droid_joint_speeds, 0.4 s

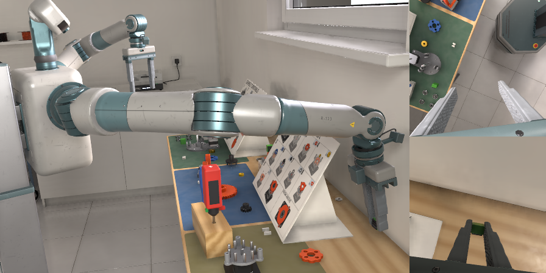R joints 105 69 -121 58 103 -68 6, 611 -757 87, 17 -6 -98, -33 -94 0, 23. L joints 110 58 -82 116 111 -107 -20, 486 318 313, 0 0 -100, -99 -13 0, 83. Torso joints 636. Base. Camera -222 -1383 606, 48 83 -28, 85 -52 -6

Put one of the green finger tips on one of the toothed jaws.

[0.53, 0.23, 0.21, 0.22, -0.33, -0.64, 0.03, 0.88, 0.00, 0.00, 0.00, 0.00, 0.00, 0.00, 0.00, 0.35, 0.000, 0.000, 0.000, 0.000]
